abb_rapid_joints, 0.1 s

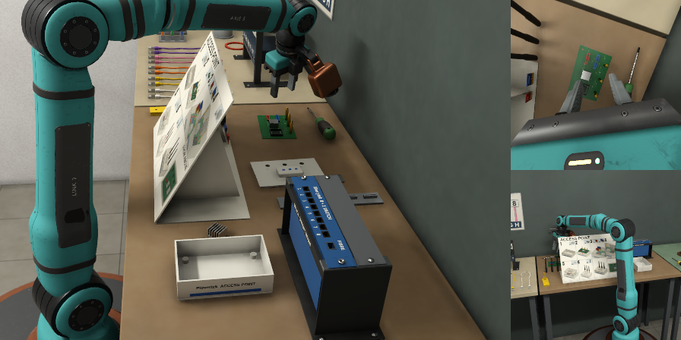R joints -71 1 98 15 72 88, 213 628 110, -18 22 -96, 36 92 14, 48. Base. Camera 847 -574 660, -43 74 -51, 85 53 5
MoveAbsJ [-71.5,1.3,98.3,15.0,71.7,88.4], vmax, fine, tool0;
g_MoveTo 47.5;
Set_base [0.0,0.0,0.0];

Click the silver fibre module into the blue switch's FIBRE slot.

MoveAbsJ [-79.8,-0.5,97.8,8.5,76.5,86.0], vmax, fine, tool0;
Set_base [0.1,0.0,0.0];
